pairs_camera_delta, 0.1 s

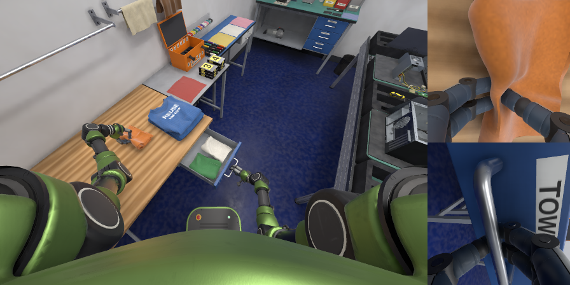R 126 178 1002, -71 -39 58, -23 -65 -72, 0, tips 0 -5 141, 12 -5 142, -12 -3 143. L -564 -23 946, 8 38 92, 51 -81 29, 4, tips 0 9 141, 12 -12 144, -12 -11 144. Base. Head 0 60. Camera 1681, 0 -50 -87

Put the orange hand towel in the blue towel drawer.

R: position x=+1 y=+0 z=-1 rotation rx=+0.0 ry=+0.0 rz=+0.0 thumb thumb_x=+0 thumb_y=+23 thumb_z=-16 index index_x=+0 index_y=-16 index_z=-11 middle middle_x=+0 middle_y=-17 middle_z=-12 | L: position x=+9 y=-26 z=-26 rotation rx=+0.1 ry=+0.1 rz=+0.0 grip=-4 thumb thumb_x=+0 thumb_y=-23 thumb_z=-14 index index_x=+0 index_y=+21 index_z=-10 middle middle_x=+0 middle_y=+19 middle_z=-9 | base forward=+0 left=+0 turn_left=+0.0
